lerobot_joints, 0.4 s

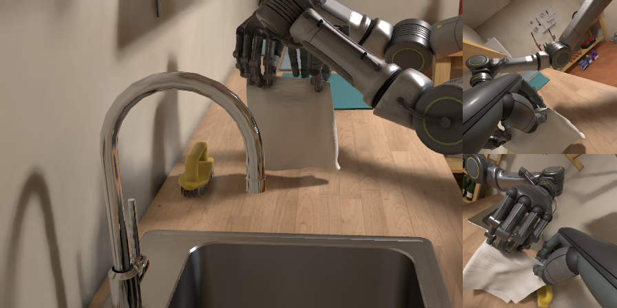R joints 57 30 66 78 -98 -54, 770 -245 217, 6 24 -97, 22 94 25, 0, tips 19 49 146, 24 68 149, 5 67 149, -15 63 145, -32 65 130. L joints 69 -11 58 60 -94 -56, 662 -215 217, -7 -33 -94, 21 92 -34, 4, tips 18 -47 146, 25 -68 149, 5 -69 148, -15 -65 145, -33 -67 130. Torso joints 789. Camera 653 1013 527, 15 -92 -35, -99 -14 -4
{"right_j1.pos": 57.4, "right_j2.pos": 30.4, "right_j3.pos": 65.5, "right_j4.pos": 77.6, "right_j5.pos": -98.2, "right_j6.pos": -53.6, "right_grip.pos": 0, "right_thumb_x.pos": 19.1, "right_thumb_y.pos": 49.4, "right_thumb_z.pos": 146.2, "right_index_x.pos": 24.4, "right_index_y.pos": 67.6, "right_index_z.pos": 148.7, "right_middle_x.pos": 4.6, "right_middle_y.pos": 66.6, "right_middle_z.pos": 148.5, "right_ring_x.pos": -14.8, "right_ring_y.pos": 62.9, "right_ring_z.pos": 145.0, "right_little_x.pos": -32.4, "right_little_y.pos": 65.1, "right_little_z.pos": 129.8, "left_j1.pos": 68.6, "left_j2.pos": -11.0, "left_j3.pos": 57.7, "left_j4.pos": 59.8, "left_j5.pos": -94.1, "left_j6.pos": -56.1, "left_grip.pos": 4, "left_thumb_x.pos": 18.1, "left_thumb_y.pos": -46.7, "left_thumb_z.pos": 146.2, "left_index_x.pos": 25.0, "left_index_y.pos": -68.4, "left_index_z.pos": 148.8, "left_middle_x.pos": 4.9, "left_middle_y.pos": -69.1, "left_middle_z.pos": 148.5, "left_ring_x.pos": -14.9, "left_ring_y.pos": -64.7, "left_ring_z.pos": 145.0, "left_little_x.pos": -32.8, "left_little_y.pos": -67.1, "left_little_z.pos": 129.9, "t1.pos": 788.6}

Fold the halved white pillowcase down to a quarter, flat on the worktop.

{"right_j1.pos": 58.7, "right_j2.pos": 30.8, "right_j3.pos": 64.0, "right_j4.pos": 78.9, "right_j5.pos": -98.8, "right_j6.pos": -54.3, "right_grip.pos": 0, "right_thumb_x.pos": 19.1, "right_thumb_y.pos": 54.7, "right_thumb_z.pos": 144.3, "right_index_x.pos": 24.9, "right_index_y.pos": 63.3, "right_index_z.pos": 147.7, "right_middle_x.pos": 4.7, "right_middle_y.pos": 64.5, "right_middle_z.pos": 147.6, "right_ring_x.pos": -14.8, "right_ring_y.pos": 62.9, "right_ring_z.pos": 145.1, "right_little_x.pos": -32.3, "right_little_y.pos": 65.1, "right_little_z.pos": 129.8, "left_j1.pos": 69.1, "left_j2.pos": -11.0, "left_j3.pos": 58.1, "left_j4.pos": 60.6, "left_j5.pos": -93.3, "left_j6.pos": -54.7, "left_grip.pos": 0, "left_thumb_x.pos": 19.2, "left_thumb_y.pos": -52.4, "left_thumb_z.pos": 144.3, "left_index_x.pos": 24.6, "left_index_y.pos": -62.6, "left_index_z.pos": 146.9, "left_middle_x.pos": 4.9, "left_middle_y.pos": -68.9, "left_middle_z.pos": 148.2, "left_ring_x.pos": -14.9, "left_ring_y.pos": -65.1, "left_ring_z.pos": 144.7, "left_little_x.pos": -32.6, "left_little_y.pos": -67.9, "left_little_z.pos": 129.9, "t1.pos": 788.6}
